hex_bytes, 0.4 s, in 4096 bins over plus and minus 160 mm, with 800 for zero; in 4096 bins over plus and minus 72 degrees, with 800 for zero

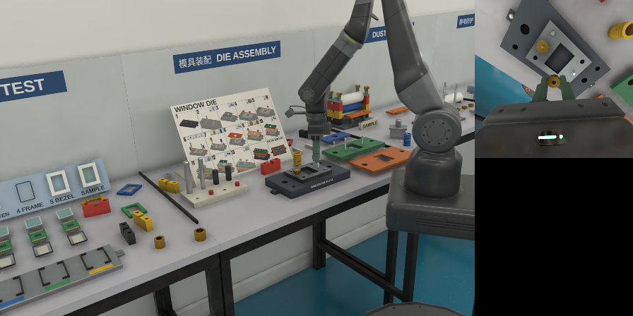R 226 499 1292, -1 100 -1, 23 1 97, 25. Base. Camera 600, -2 35 94, 100 7 0

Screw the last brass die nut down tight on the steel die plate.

7BCA2088F7FC7FC686FF9800800800
